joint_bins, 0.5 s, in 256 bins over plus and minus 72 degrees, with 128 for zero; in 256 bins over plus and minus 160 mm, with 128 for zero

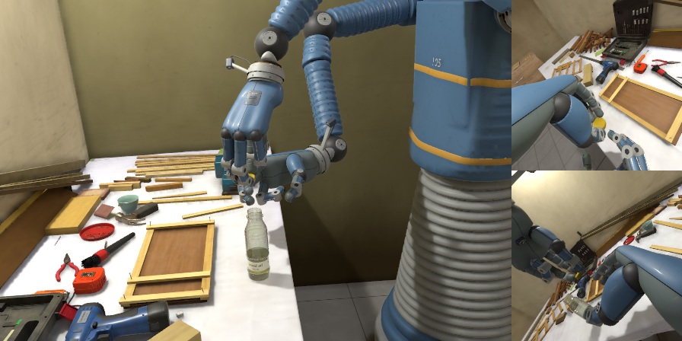R joints 88 -12 34 83 -14 65 49, 712 275 150, 33 92 -21, 94 -33 0, 80, tips 27 22 198, 42 128 200, 11 128 199, -18 65 107. L joints 128 -19 -14 91 -9 -25 78, 770 305 229, -2 -14 -99, -50 -86 13, 27, tips 26 -46 198, 42 -99 200, 10 -99 199, -19 -69 90. Torso joints 323. Camera 848 1406 632, -9 -94 -34, -99 12 -7

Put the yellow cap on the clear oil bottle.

105 126 140 98 110 118 126 134 128 128 128 128 128 128 128 128 128 128 128 128 123 137 122 116 133 105 147 21 128 128 128 128 128 128 128 128 128 128 128 128 128
